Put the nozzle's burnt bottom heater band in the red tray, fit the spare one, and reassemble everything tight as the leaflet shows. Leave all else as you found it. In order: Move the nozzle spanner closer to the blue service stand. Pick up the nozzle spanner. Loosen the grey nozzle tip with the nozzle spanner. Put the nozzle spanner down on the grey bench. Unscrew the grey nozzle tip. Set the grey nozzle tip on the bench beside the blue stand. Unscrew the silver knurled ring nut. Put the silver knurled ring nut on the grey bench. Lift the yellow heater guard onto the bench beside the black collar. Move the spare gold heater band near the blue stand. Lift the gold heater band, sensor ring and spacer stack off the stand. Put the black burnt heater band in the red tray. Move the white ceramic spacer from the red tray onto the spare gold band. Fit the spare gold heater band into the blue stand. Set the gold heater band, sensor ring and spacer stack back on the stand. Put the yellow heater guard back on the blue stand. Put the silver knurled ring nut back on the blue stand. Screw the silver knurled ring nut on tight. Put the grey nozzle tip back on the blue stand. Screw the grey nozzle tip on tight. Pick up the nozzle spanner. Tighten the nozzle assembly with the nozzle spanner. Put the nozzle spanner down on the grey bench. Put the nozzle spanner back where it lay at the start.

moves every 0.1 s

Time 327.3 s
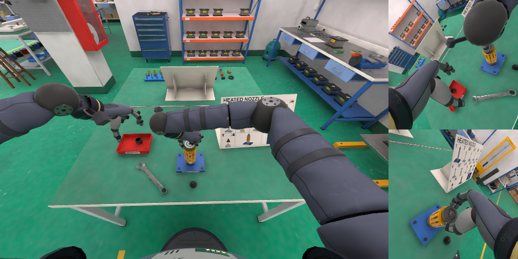C548 R492627341501600500588499547051t516514625i524579626m506579625r490542556l478542551e545562316 L437596334500600500450500413081t515501625i524406626m506406625r490459567l479461560e362554263 E500548

Rt499498500r500500505l500499503
Rt499501500r500500503l501498505
Rr500500502l501499504
Rr500500502
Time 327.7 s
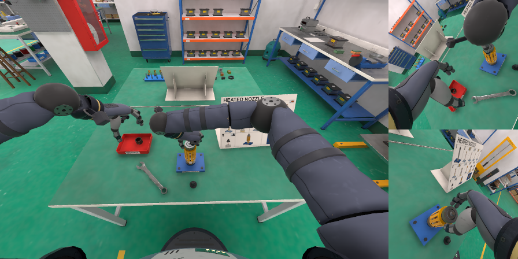C548 R492627341501600500588499547054t515512625i524581626m506581625r490541562l479539557e545562316 L437596334500600500450500413081t515501625i524406626m506406625r490459567l479461560e362554262 E500548

Rr500500502l500500502
Rr500500502
Rr500500502l500500501
hold
R500500500500485501500r500499501
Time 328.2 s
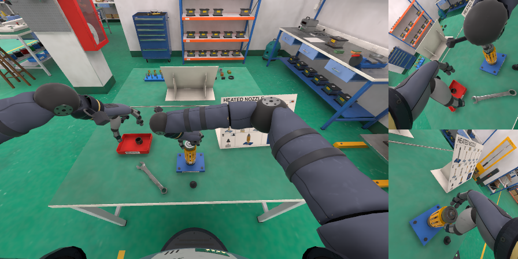C548 R492627341500600500587500549053t515512625i524581626m506581625r490541565l478539559e545562316 L437596334500600500450500413081t515501625i524406626m506406625r490459567l479461560e362554262 E500548

R500500501500463501500r500499501e524484502
R501500501501450500500 Le500502500
R502500499501447500500e538480501
R501500499500447500500
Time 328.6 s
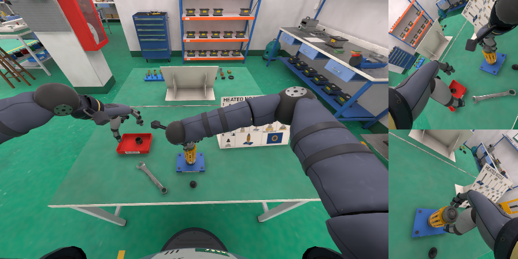C548 R492627342500600501533499594053t515512625i524581626m506581625r490540566l478539559e558555317 L437595334500600500450500413081t515501625i524406626m506406625r490459567l479461560e362555262 E500548

R500498500500447500500e545483494
R500500500499447500500e543485492
R501499500499447501500 Le499500499
R501499500500449501500e535486489
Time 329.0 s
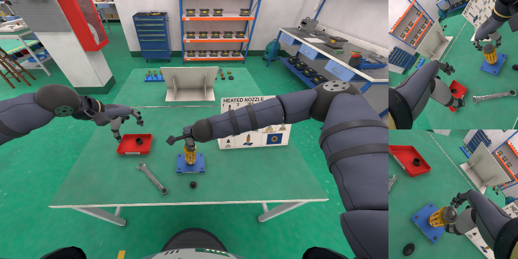C548 R492628341500600500457500590053t515512625i524581626m506581625r490540566l478539559e575549314 L437596334500600500450500413081t515501625i524406626m506406625r490459567l479461560e362554263 E500548

R501501499500452501500
R500499501500458501500e509477494
R499500502500469501500e497473497
R499499501500478501500
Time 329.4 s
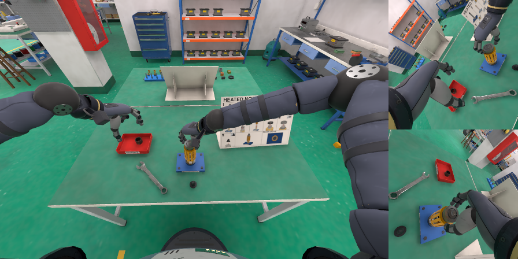C548 R492627341500600500416500554053t515513625i524581626m506581625r490540566l478539559e580539311 L437595334500600500450500413081t515501625i524406626m506406625r490459567l479461560e362555262 E500548

R500499501499482501500
R501499501500482500500
R500499502501481500500e508517501
R499500500500477500500e520544501
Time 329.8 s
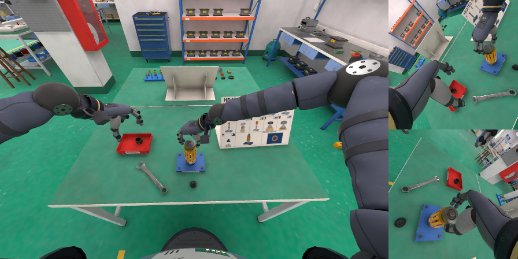C548 R491627342500600500404500529053t515513625i524581626m506581625r490540566l478539559e579537311 L437595334500600500450500413081t515501625i524406626m506406625r490459567l479461560e363555263 E500548

R501501500499473500500e521556499
R502500500500471500500e511556498 Le500502500
R501500500500467500500e498551500
R500500500500459500500
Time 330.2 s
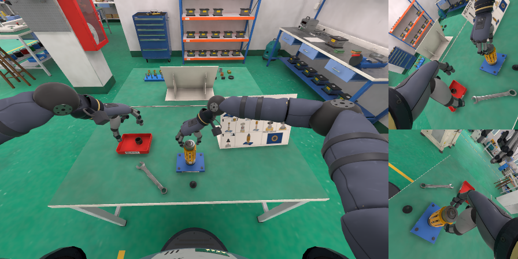C548 R492627341500600499401500484053t515513625i524581626m506581625r490540566l478539559e583560311 L437595334500600500450500413081t515501625i524406626m506406625r490459567l479461560e362555263 E500548

R499501500500451500500
R499500501500447500500
R499500500500446500500
R500500499500446500500e443498509
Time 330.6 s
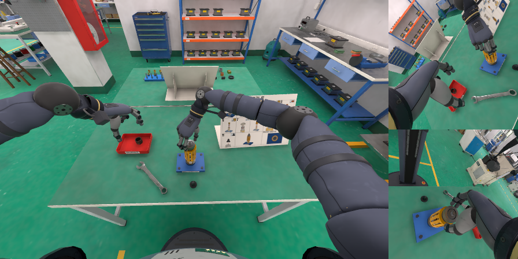C548 R492627341499600499440499420053t515513625i524581626m506581625r490540566l478539559e566568315 L437595334500600500450500413081t515501625i524406626m506406625r490459567l479461560e362555262 E500548

R500500499501446499500
R500499500501446499500
R500499500501446499500e447491499
R500499501501446499500
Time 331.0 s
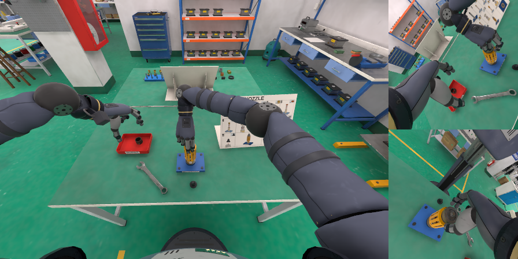C548 R492627341499600498515499401053t515513625i524581626m506581625r490540566l478539559e544566316 L437595334500600500450500413081t515501625i524406626m506406625r490459567l479461560e362555263 E500548

R500499502502453498500
R500499501502473498500
hold
R502500501501498499500
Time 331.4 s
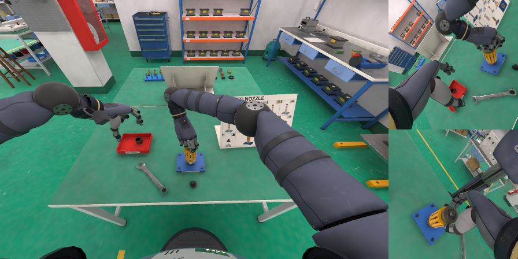C548 R492627341500600499547499412053t515513625i524581626m506581625r490540566l478539559e535564315 L437595334500600500450500413081t515501625i524406626m506406625r490459567l479461560e362555263 E500548

Rt500506500i500494500m500494500
Rt500505500i500495500
Rt500510499i499495499m500495499r500500499l500500499
Rt501521496i499491498m500492497r500500497l501500497
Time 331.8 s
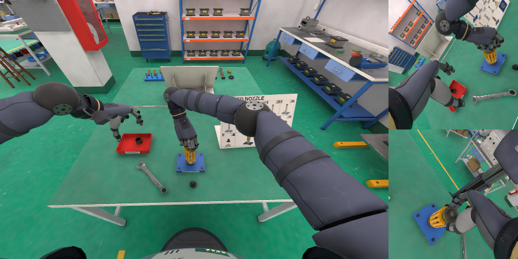C548 R492627341501600500547499412043t515518624i523575625m506575625r490540565l478539559e535564315 L437595334500600500450500413081t515501625i524406626m506406625r490459567l479461560e362555263 E500548

Rt502531491i499486497m500487495
Rm500487496r500500497l501501497
R500499499500507500500t502531491i499485497m500485496r500500497l501500498
R500499499500526500500i498485497l500500498e513502502
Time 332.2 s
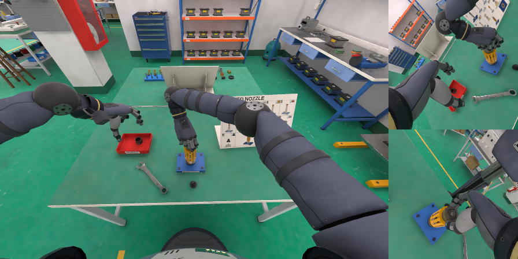C548 R492627341501600500540500408040t515520624i524574625m507575625r490540561l479540555e535564315 L437595334500600500450500413081t515501625i524406626m506406625r490459567l479461560e362555262 E500548

R501500499500544501500r500500497l500500498
R501500499500552501500l500500498e541506506
R500500500500553500500t503531491r500501497l500501498
R500500500500553500500
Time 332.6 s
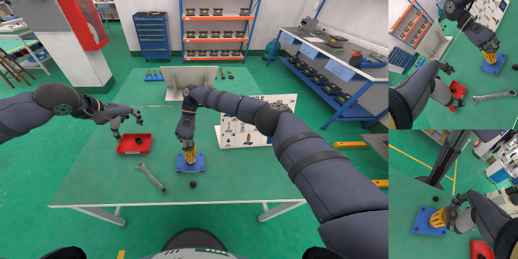C548 R491627341501600500467500406040t515520624i524574625m507575625r490540558l479540553e550566316 L437595334500600500450500413081t515501625i524406626m506406625r490459567l479461560e362555262 E500548

R500500500500554501500e560503495
R500500500500554501500r500501499l500501499
R500500500500553500500
R500500500500552500500e546489489
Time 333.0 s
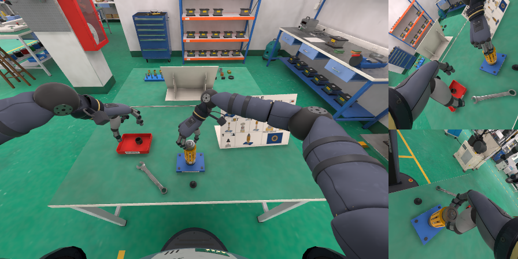C548 R491627341501600499410500457040t515520624i524574625m507574625r490541557l478541552e574567313 L437595334500600500450500413081t515501625i524406626m506406625r490459567l479461560e362555263 E500548

R500500500500550501500r499501499l500500499
R500500501501542501500e526473493
R500500501501534500500
R500500501500531500500
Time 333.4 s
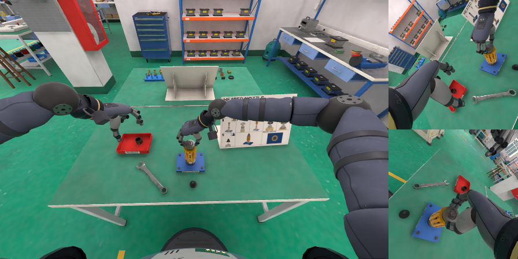C548 R492627341500600500401500514040t515520624i524574625m507575625r490542556l478541551e585557311 L437595334500600500450500413081t515501625i524406626m506406625r490459567l479461560e362555263 E500548

R500500501500530500500e499466500
R501500501500528500500
R501500500499527500500
R501500500499527500500
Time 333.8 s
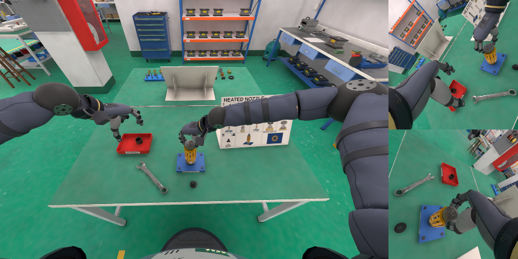C548 R492627341500600500415500552040t515520624i524574625m507575625r490542556l478541551e585547311 L437595334500600500450500413081t515501625i524406626m506406625r490459567l479461560e363555263 E500548

R501500500500532500500
R501500500500540500500e492517504
R501500501500547500500
R500500501500551499500e472517510
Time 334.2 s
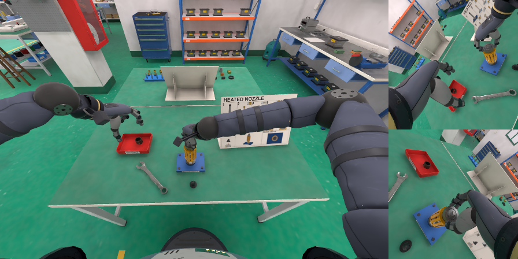C548 R492627341499600500459500591040t516520624i524574625m507575625r490542556l478541551e581553312 L437595334500600500450500413081t515501625i524406626m506406625r490459567l479461560e362555263 E500548

R500500501500553499500e462514511
R501500501500554499500
R501500501501554499500e454514508
R501500500500554499500
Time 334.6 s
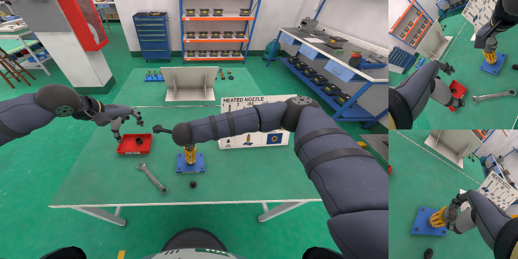C548 R491627342499600501536499593040t516520624i524574625m507574625r490542556l478541551e564560316 L437596334500600500450500413081t515501625i524406626m506406625r490459567l479461560e362555263 E500548

R501500500500553499500e457513502
R501500500499553499500e456496501
R502500500500545499500t502519496i499491499m499491498r500501500e464491500 Le500497499
R501499499500525500500t500503500i500499500m500498500r500501500
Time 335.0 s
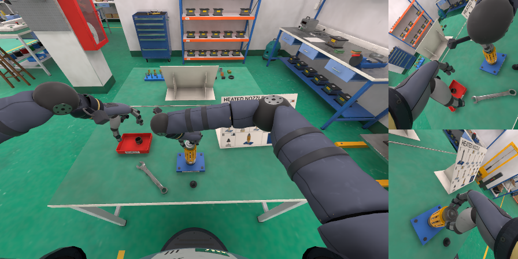C548 R492627341501600501587499549040t516519625i524574625m506575625r490542556l478541551e547561317 L437595334500600500450500413081t515501625i524406626m506406625r490459567l479461560e363555263 E500548

R502500499500508500500t500499500i500501500m500501500r500499500
R502500499t500498500i500502500m500502500r500499500
Rt500498500i500504500m500504500
Rt500494500i500506500m500506500r500500501l500499501
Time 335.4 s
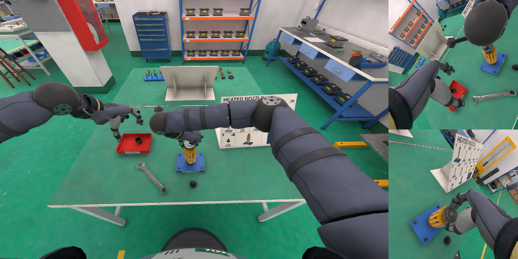C548 R492627341500600500588499547048t516515625i524577625m506578625r490542556l478541551e545561317 L437595334500600500450500413081t515501625i524406626m506406625r490459567l479461560e362554263 E500548

Rt499495499i500504500m500504500r500498503
Rt499497500r500499506l501498505
Rt499500500l501499504
Rt499501500r500500503
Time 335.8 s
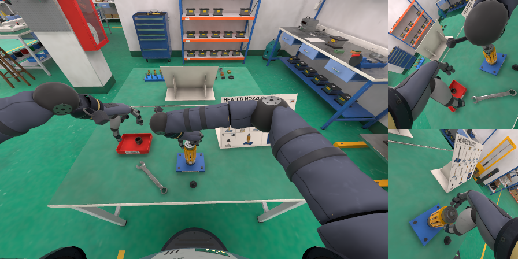C548 R492627341500600500588499547054t515511625i524580625m506581625r490540562l478539555e545561316 L437595334500600500450500413081t515501625i524406626m506406625r490459567l479461560e362554262 E500548

Rr500500502l500501503
Rt500501500r500500502
Rr500500502l500500502
Rr500500502
Rr500500502l501500501
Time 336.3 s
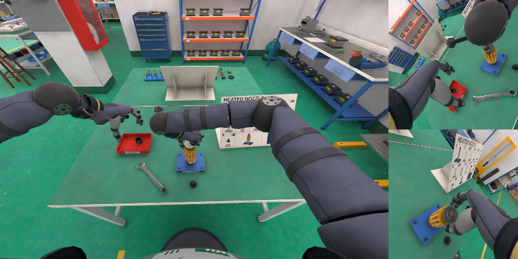C548 R492627341500600500588499547053t515513624i524580625m506581625r490540565l478540558e546561317 L437595334500600500450500413081t515501625i524406626m506406625r490459567l479461560e362554262 E500548

R500500500500492500500l501500501
R500500501500472500500e516487502
R500500501500455500500l500499501
R501499499500448500500
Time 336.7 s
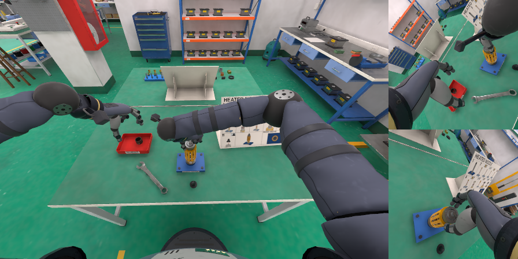C548 R492627342501600501558499582053t515513625i524580625m506581625r490540566l479539559e552557317 L437595334500600500450500413081t515501625i524406626m506406625r490459567l479461560e362554262 E500548

R501499499500447501500e542482498
R501500500500447501500
R500500500500447500500e543484493
R500500499500447500500 Le500500500
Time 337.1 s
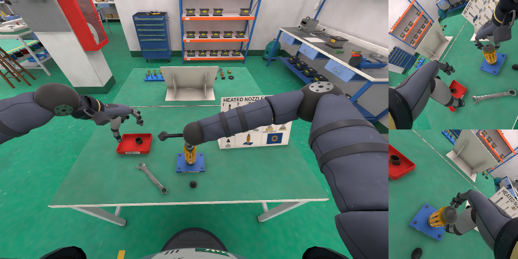C548 R491628341501600501483500599053t515513625i524580625m506581625r490540566l478539560e569551315 L437596334500600500450500413081t515501625i524406626m506406625r490459567l479461560e362555262 E500548

R500499500500447501500
R501501500499449501500e527485490
R501499501499453501500
R500499501500465501500e500474496
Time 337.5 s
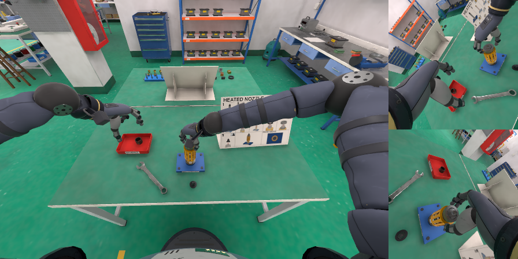C548 R492628341500600500423500563053t515513625i524580625m506581625r490540566l478539560e580543312 L437595334500600500450500413081t515501625i524406626m506406625r490459567l479461560e362555262 E500548

R499499501500476501500e491472498
R499499500499481501500
R500498502500482501500e494491500
R500499502501482500500e510514500
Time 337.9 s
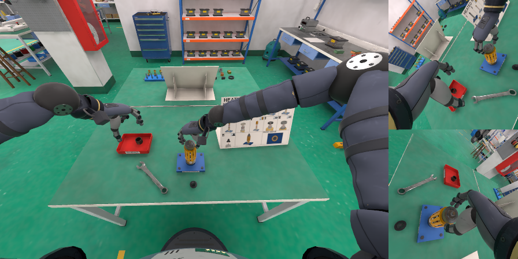C548 R492627342500600500408500539053t515513625i524580625m506581625r490540566l478539560e577534311 L437595334500600500450500413081t515501625i524406626m506406625r490459567l479461560e363555263 E500548

R501501501500479500500e519540501
R501501500499474500500e520554500
R501500500500471500500e514556498 Le500500500
R500500500500469501500e504551498
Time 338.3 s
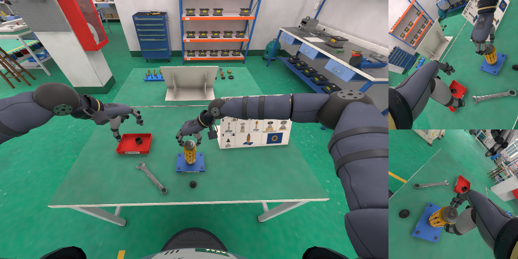C548 R491627341500600500400500502053t515513625i524580625m506581625r490540566l478539560e583553311 L437595334500600500450500413081t515501625i524406626m506406625r490459567l479461560e362555262 E500548

R500500500500461500500e488548501
R500500500500452500500
R500501500500447500500
R499500500500446500500
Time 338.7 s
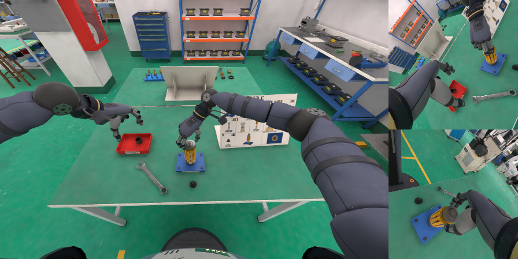C548 R492627342499600499422499437053t515513625i524580625m506581625r490540566l478539560e573568313 L437595334500600500450500413081t515501625i524406626m506406625r490459567l479461560e362555262 E500548

R499500499501446499500e444498510
R499500499501446499500
R499500500501446499500e441490503
R500500500501447499500
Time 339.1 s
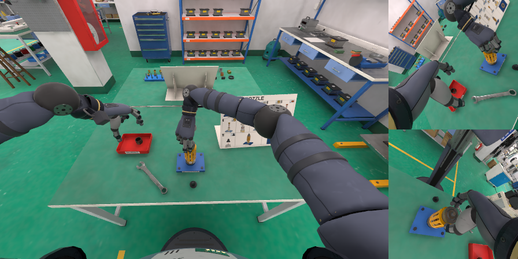C548 R492628341499600499489499401053t515513625i524580625m506581625r490540566l478539560e550568316 L437595334500600500450500413081t515501625i524406626m506406625r490459567l479461560e362555263 E500548

R500499501501447499500
R500499501501449498500
R500499501502466498500e478491497
R501499501502486498500
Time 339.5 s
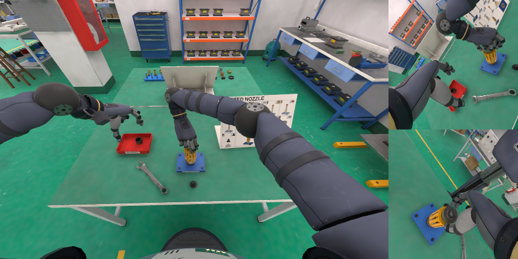C548 R492627341500600499546499411053t515513625i524580625m506581625r490540566l478539560e536565315 L437595334500600500450500413081t515501625i524406626m506406625r490459567l479461560e363555263 E500548

hold
Rt500503500i500496500m500497500
Rt500512500i500489500m500489500
Rt500507499i499497499m500497499l501500499
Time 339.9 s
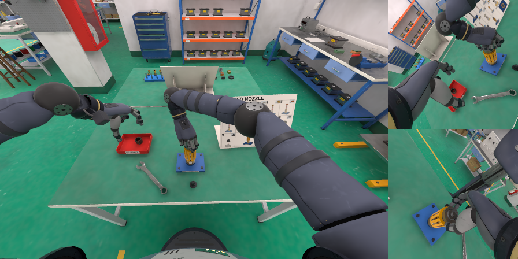C548 R492627341501600500547499412043t515517625i524574626m506575626r490540566l478539560e535564314 L437595334500600500450500413081t515501625i524406626m506406625r490459567l479461560e362555262 E500548

Rt501517497i499493499m500493498r500500497l501501498
Rt502527493i498489497m499489496l501500497
Rt502530492i499486497m499487496r500500497l501500497
R500499499500502500500t502531491i499484497m500485496r500500497
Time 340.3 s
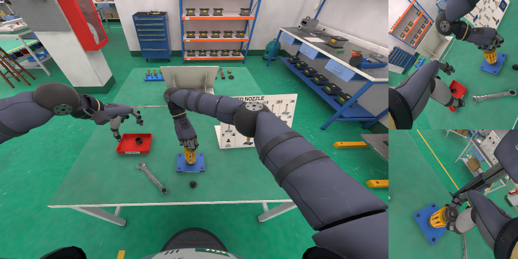C548 R492627341501600500547499412040t515519624i524573625m506574625r490540563l479539556e535564314 L437595334500600500450500413081t515501625i524406626m506406625r490459567l479461560e362555262 E500548

R500499499500518500500m500485496r500500497l500500498
R500500499500537501500r500500497l500500498
R500500500500547501500r500500497l500500498e535505504
R500500500500548500500
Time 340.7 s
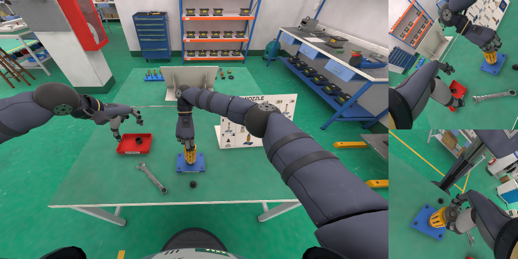C548 R492627341501600500495500400039t515520624i525573625m506574625r490540559l479539554e543566316 L437595334500600500450500413081t515501625i524406626m506406625r490459567l479461560e362555262 E500548

R500500500500549500500r500501498l500501498
R500500500500549501500e554506498
R500500500500549501500
R500500500500549500500i497485496r500501498l500501499
